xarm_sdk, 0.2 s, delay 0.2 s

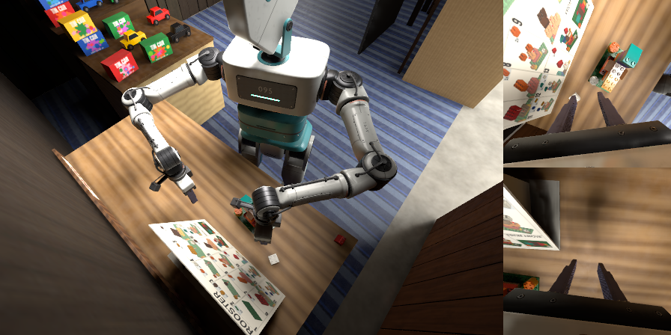R 448 -220 83, 0 0 -100, -46 -89 0, 51. L 511 120 142, -1 0 -100, -98 -19 1, 51. Base. Camera 749 195 938, -50 -22 -84, -34 94 -4
right.set_servo_cartesian([447.8, -220.1, 83.0, -179.9, -0.1, -27.3])
right.set_gripper_position(341)
left.set_servo_cartesian([511.4, 120.1, 141.6, 179.5, -0.1, -79.0])
left.set_gripper_position(341)
base.move(0.0, 0.0, 0.0)

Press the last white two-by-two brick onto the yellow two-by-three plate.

right.set_servo_cartesian([447.9, -220.1, 83.1, -180.0, -0.1, -27.3])
left.set_servo_cartesian([552.5, 161.6, 68.5, 180.1, 0.0, -53.4])
